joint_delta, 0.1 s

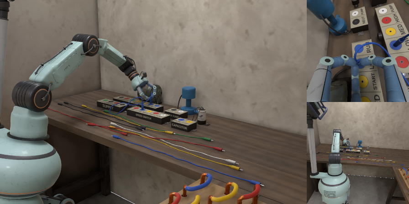R joints -10 44 64 -49 72 -108, 627 -59 61, 9 -69 -72, -73 45 -52, 9, tips 0 -13 131, 12 9 133, -10 -2 130. Torso joints 134. Base. Camera -760 -1315 560, 72 64 -26, 66 -75 -1

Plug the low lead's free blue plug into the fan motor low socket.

R538476481636474423506t500498500i503501500m497502500 B500500500
